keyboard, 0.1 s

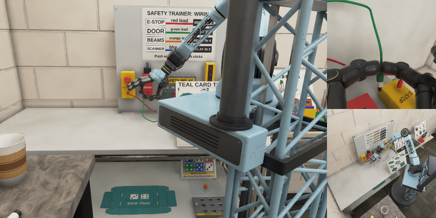R -103 333 1268, -63 77 -9, -74 -64 -20, 0, tips 0 -13 158, 30 96 175, 0 8 161, -30 97 175. Camera 474, 0 30 95, 100 -1 0

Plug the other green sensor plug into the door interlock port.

> d1 f3 w11 e3 j1
